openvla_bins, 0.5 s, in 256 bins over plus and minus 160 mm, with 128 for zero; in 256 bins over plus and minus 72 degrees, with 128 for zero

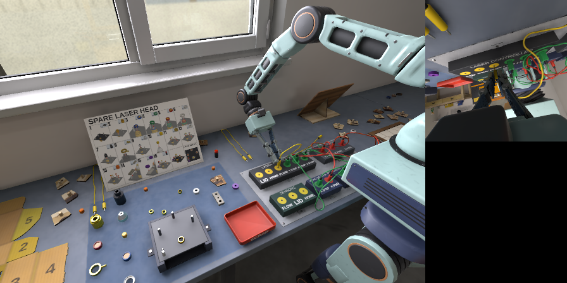R 245 61 806, 36 89 -27, 91 -27 30, 10. Base. Camera 587, -4 -82 -57

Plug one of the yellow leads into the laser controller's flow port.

128 136 134 128 128 128 0 128 128 128
